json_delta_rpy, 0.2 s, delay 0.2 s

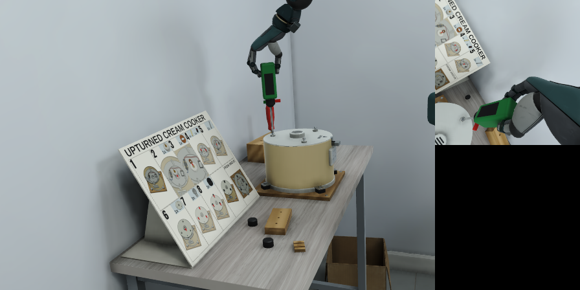R 312 -514 356, -18 -17 -97, 70 -71 -1, 35, tips 7 20 124, 24 68 125, 8 72 124. Base. Camera 1092 635 499, -44 -86 -25, -87 48 -10

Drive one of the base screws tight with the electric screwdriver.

{"arm": {"position": {"x": 0.3, "y": -0.5, "z": 2.3}, "rotation": {"roll": -0.2, "pitch": 0.6, "yaw": 0.8}, "grip": 0.21, "thumb": {"thumb_x": 1.1, "thumb_y": 0.0, "thumb_z": 0.0}}}
